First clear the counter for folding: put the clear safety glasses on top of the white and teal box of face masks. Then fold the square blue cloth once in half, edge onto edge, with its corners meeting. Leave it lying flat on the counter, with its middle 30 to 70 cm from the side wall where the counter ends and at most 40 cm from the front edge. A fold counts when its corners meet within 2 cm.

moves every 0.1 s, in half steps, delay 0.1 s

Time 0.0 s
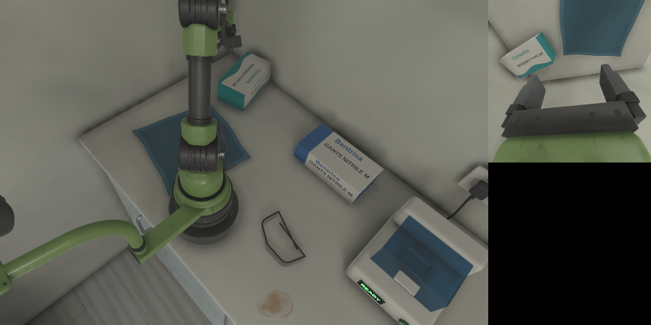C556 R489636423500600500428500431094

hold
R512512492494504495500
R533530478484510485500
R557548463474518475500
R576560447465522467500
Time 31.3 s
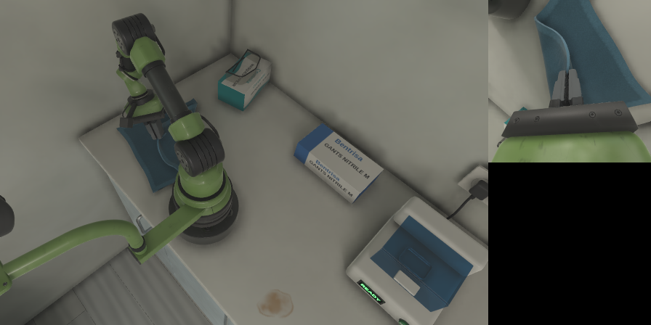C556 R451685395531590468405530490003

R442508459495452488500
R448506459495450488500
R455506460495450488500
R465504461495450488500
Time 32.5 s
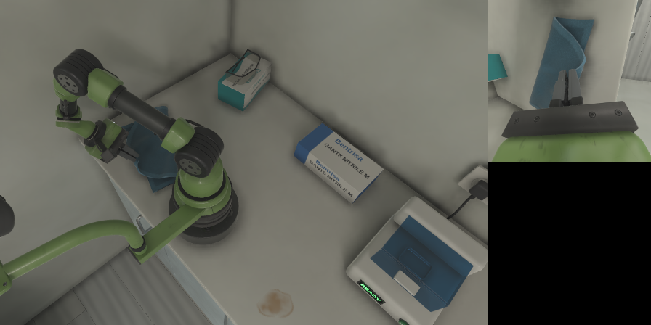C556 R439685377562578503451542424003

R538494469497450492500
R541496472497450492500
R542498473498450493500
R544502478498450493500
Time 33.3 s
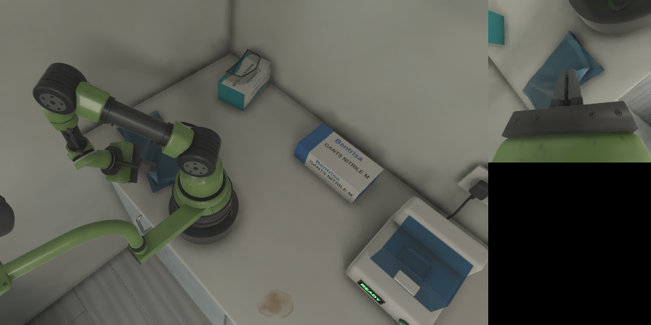C556 R452685368557574535501543410003

R515504495499484499500
hold
hold
hold
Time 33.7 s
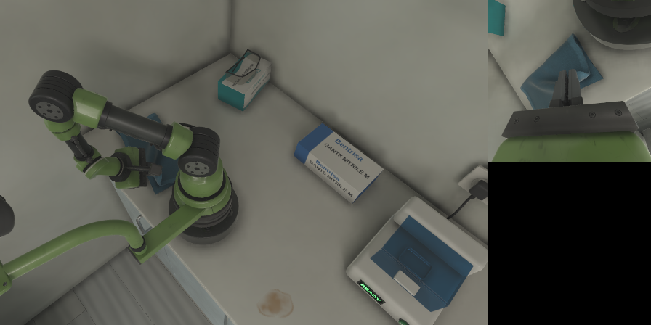C556 R455686367554574541511542410003

hold
R504512498
R511526497
R514534496
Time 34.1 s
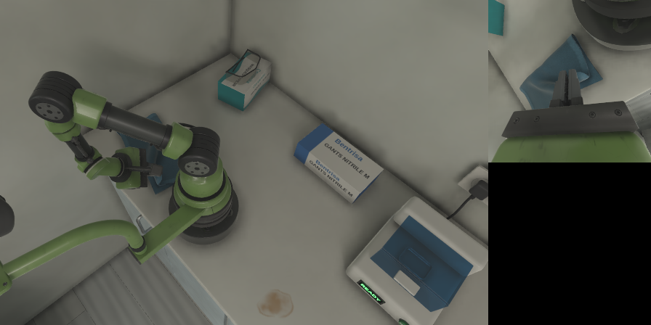C556 R456687367554574541511542410003

R514536496
R510524501
R505510507500500500523
R499498510
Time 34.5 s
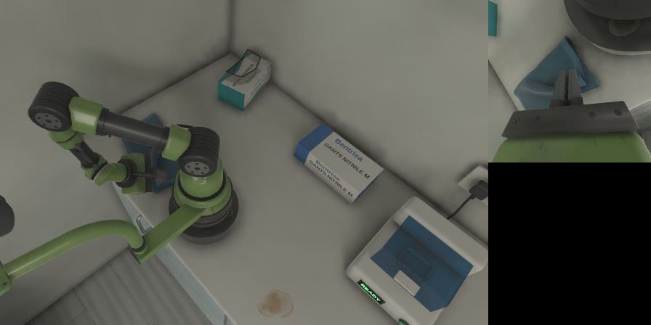C556 R458692367554574541512542410005

R499492507
R501480490
R503470473500500500505
R491460474487502499500
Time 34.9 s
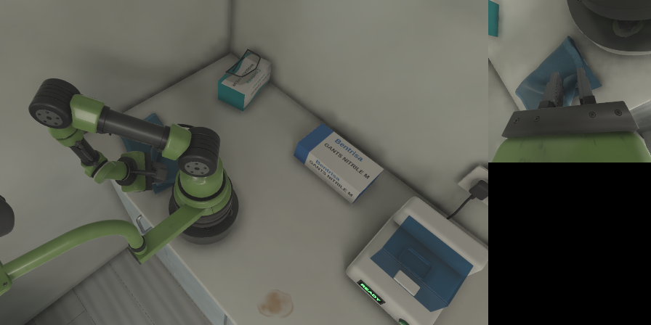C556 R458690367554574541511542410031

R475458492472504502536
R460474536452504508500
R450494581441504515529
R454510615445500523500
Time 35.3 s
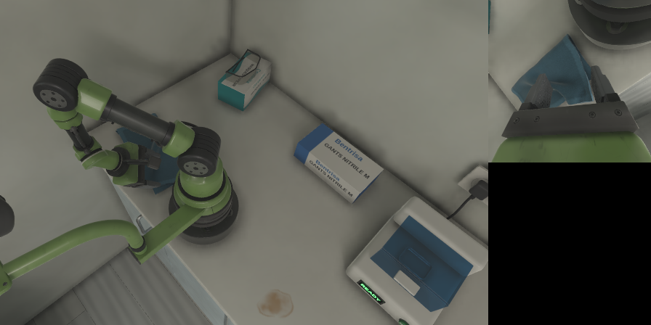C556 R454684367553581527509526404076

R465518627455496527500
R480524613469494526500
R493528590481494521500
R499524555
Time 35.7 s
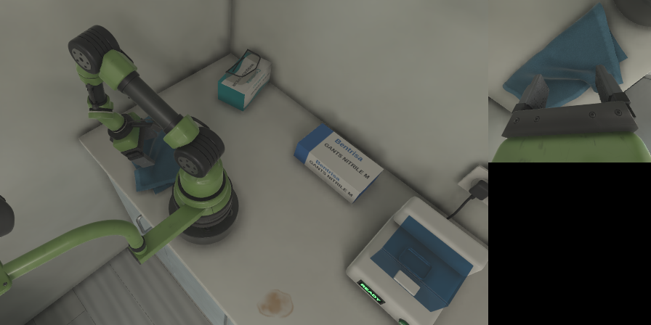C556 R448687385541591506508503400080

R502514528
hold
hold
R499500501500500500500
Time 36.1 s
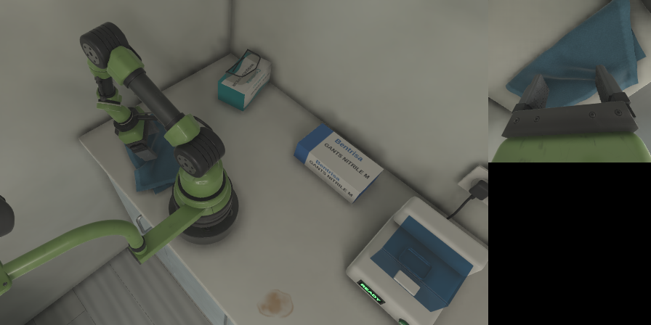C556 R448689390537593504509500400080

R500500500
hold
hold
R494494476500510503500
R487488448500522506480
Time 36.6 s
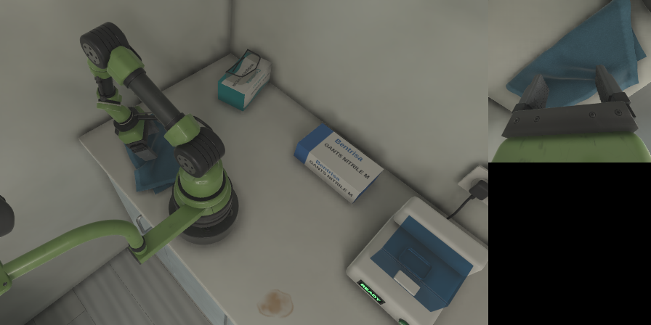C556 R448689391537593504509500400080

R483490410503542508500
R483496383506558508464
R491504372509568505500
R498508373510570504500
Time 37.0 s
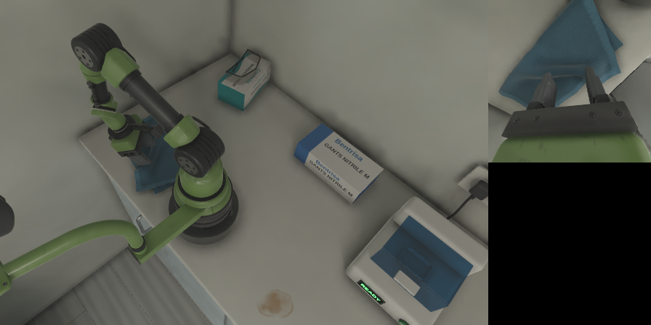C556 R446688379534594499491502400043

R505514395510562501500
R510516423508548499500
R509514454506530500500
hold
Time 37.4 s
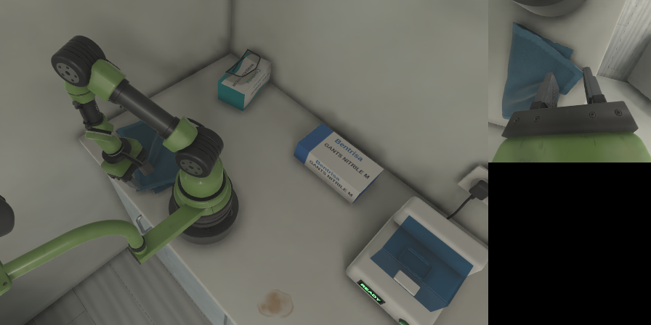C556 R446690361532595493458508410043

hold
hold
hold
hold
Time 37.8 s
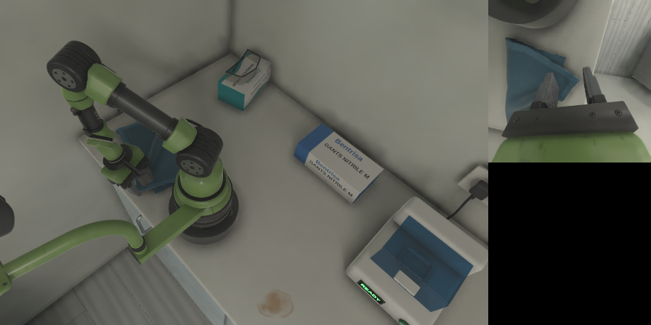C556 R447691358531595492452509413043

R500518506500502500504
R499532510501502499500
R499540510
R499538507503500500500
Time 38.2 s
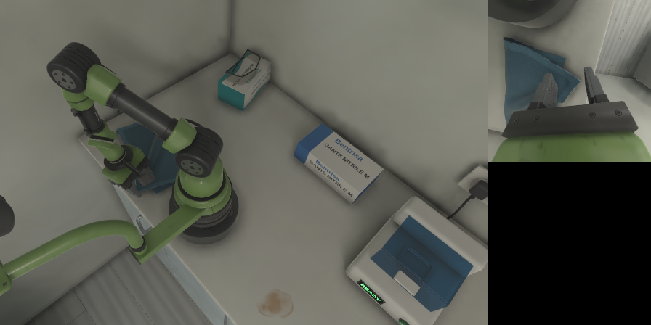C556 R447693359531595492451509413047

R500526506
R500514506504500498488
R505504510507500495500
R506502514511500494481
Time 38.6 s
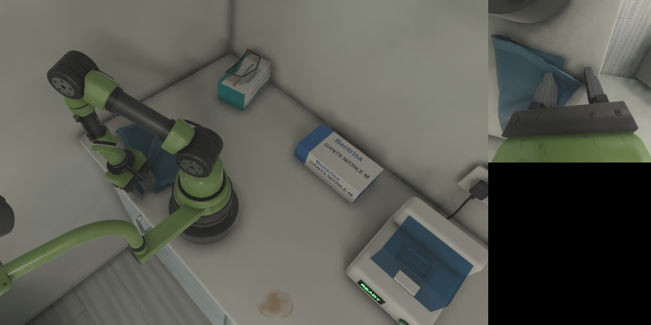C556 R447698360532595493451510413042

R509500516515500492500
R508500515515500492490
R508500515
R506498514505500497493
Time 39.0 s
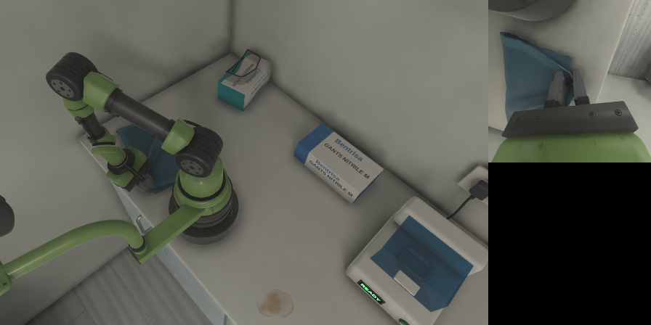C556 R448698362535594500452518414013

R506498511501500499493
R505498507501500499495
hold
hold
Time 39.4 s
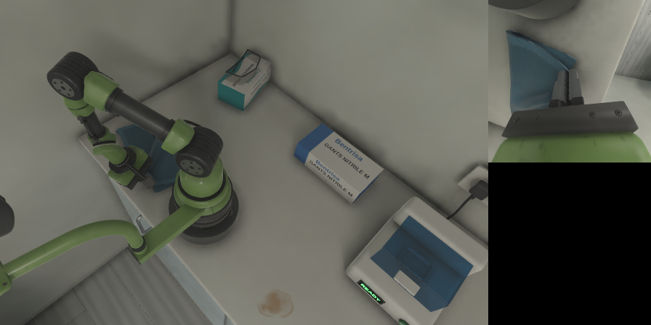C556 R449698364537593502452520415003

hold
hold
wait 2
R504486504503496497500
R512472508505492494500
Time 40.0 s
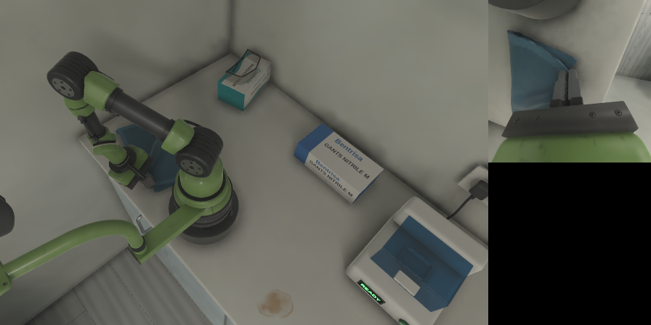C556 R449698364537593502452521415002

R518458513509486490500
R525454517512482487500
R534458519515478484500
R540464522517474481500
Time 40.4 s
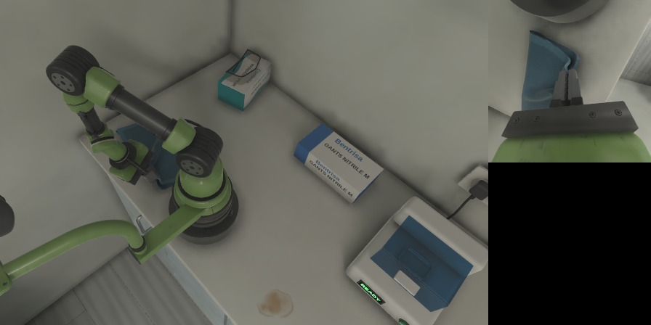C556 R452691366541590510460528413002

R538472523519476482500
R535478523517478483500
R529484518515482486500
R522490514512486489500
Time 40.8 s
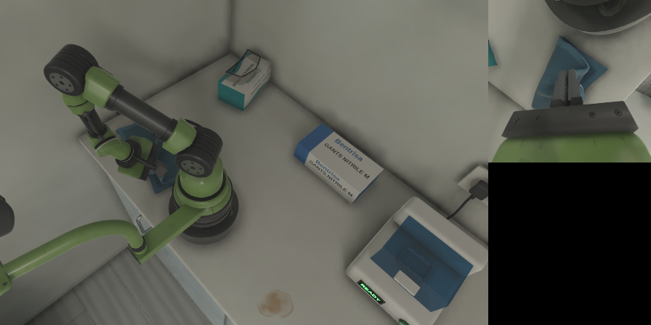C556 R458687370548585524475539411002

hold
hold
R501498501501498499500
hold
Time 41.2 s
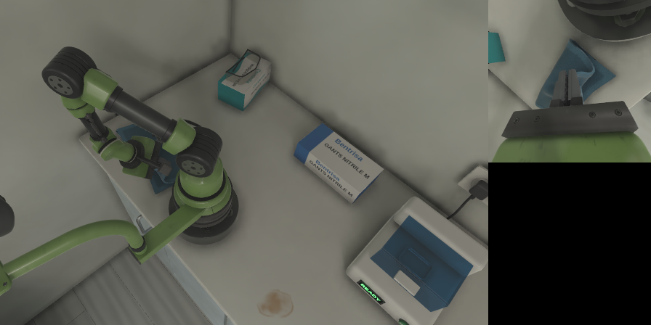C556 R460686371550582530481544412002

hold
hold
R494502495504504501500
R488504487509510502500
R479506479513518503500
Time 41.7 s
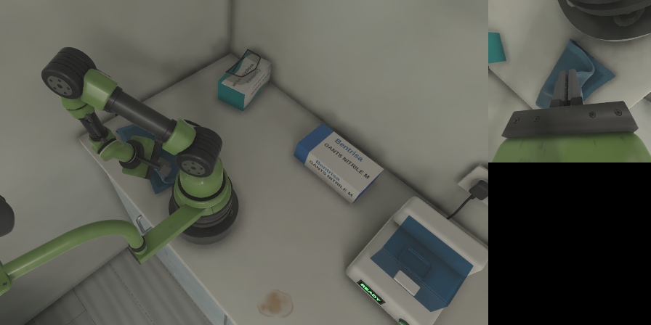C556 R460686371550581530480545413002

R471508472517524505500
R467512468522528506500
R462516464523530507500
R465520464523528507500
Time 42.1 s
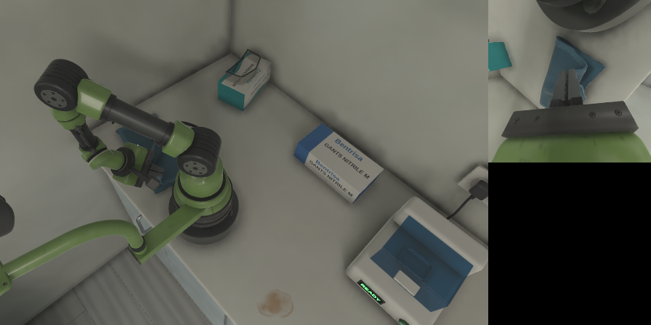C556 R455687367552579532468552421002

R471524466522526506500
R479522473519522503500
R483518480514516502500
R489510488509510502500
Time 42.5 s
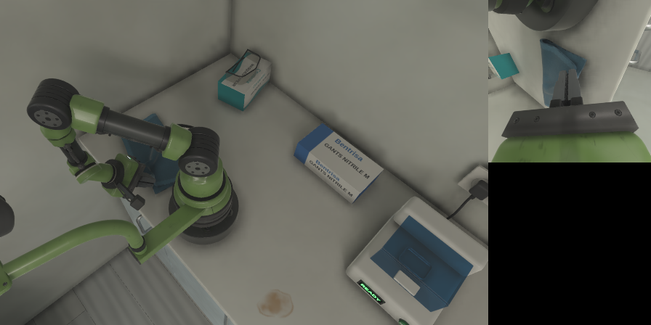C556 R451691361554577534456560433002

hold
hold
hold
hold
R491506495503500500500
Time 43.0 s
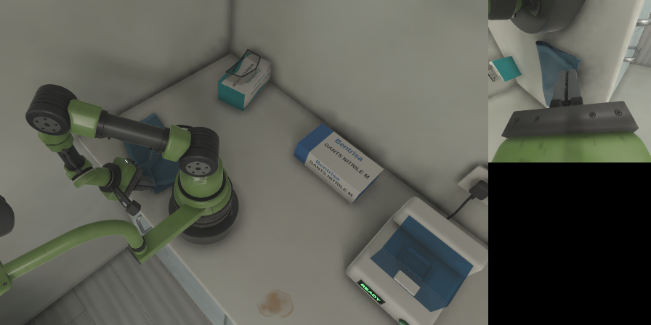C556 R450691360555577534454561436002

R481512491506498500500
R477518487507496498500
R481518486510496498500
R498518485508498497500
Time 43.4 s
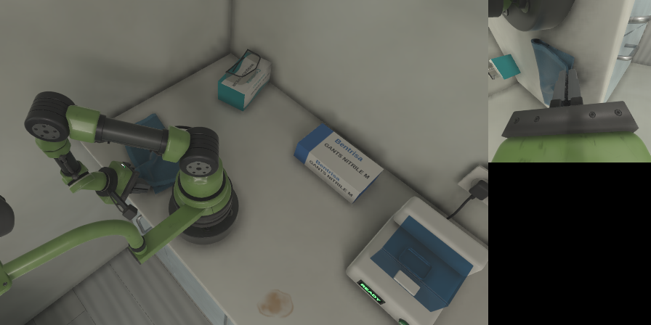C556 R447693359555575537455564437002

R515514486507500495500
R529508488502504494500
R536502492
R538500496498504496500
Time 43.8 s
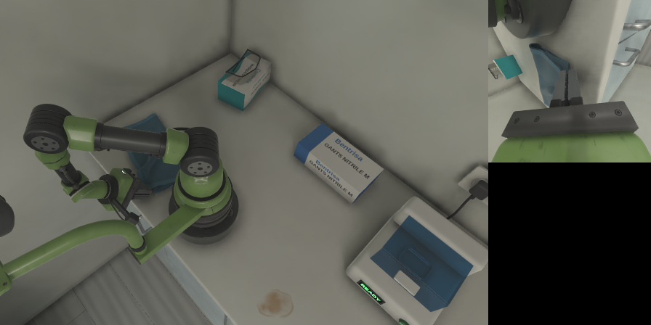C556 R449695357556573539456567440002

R540500500
R540500503
R539500508
R536500511
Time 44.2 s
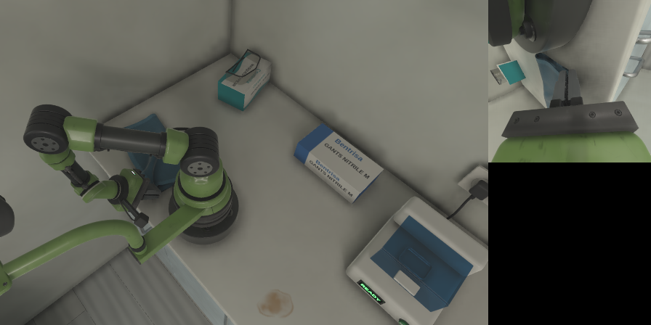C556 R455696357558572538456567440002

R532500512
R522500509
hold
hold
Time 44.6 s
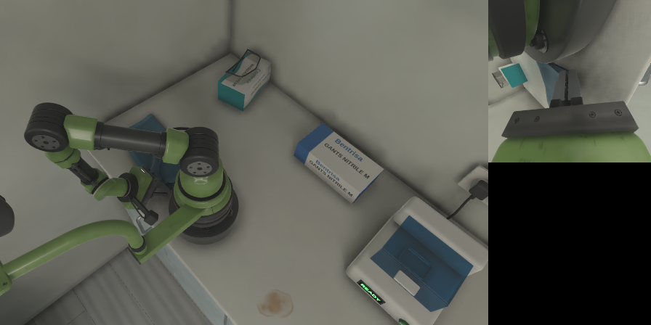C556 R460696358558572538456567440002

R501498501
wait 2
R503486508497506500500
R504472517494512498500
R506456527490518496500
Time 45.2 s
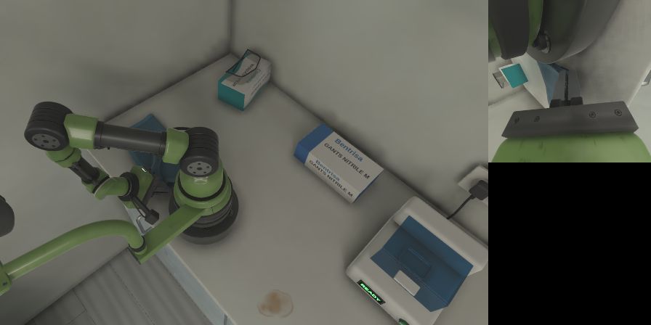C556 R461695359558572537456567440002

R508446534490520496500
R511440539489520498500
R512440543489520498500
R513440546489518501500
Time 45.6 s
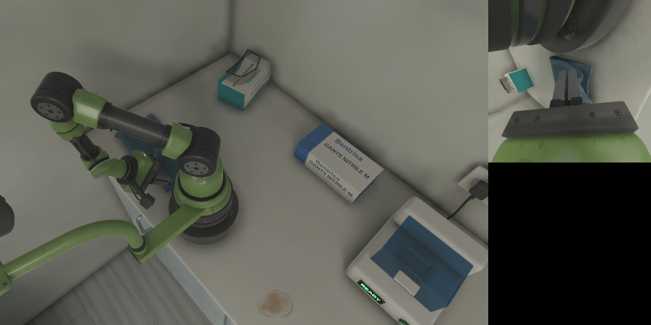C556 R462687364562573527451564441002

R514442550490516502500
R514444550490514502500
R514448550492512503500
R513454546493510502500
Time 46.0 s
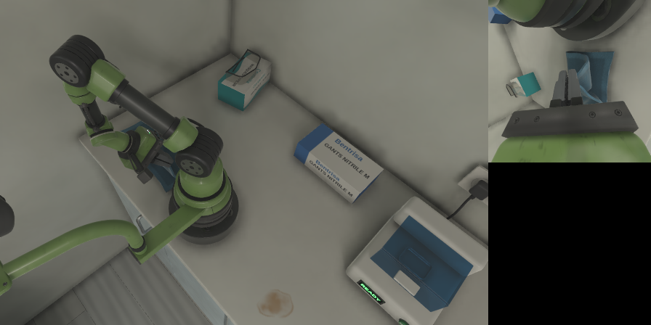C556 R464678372564575516444559442002

R511462539495508503500
R507476525
hold
R502496504500502500500
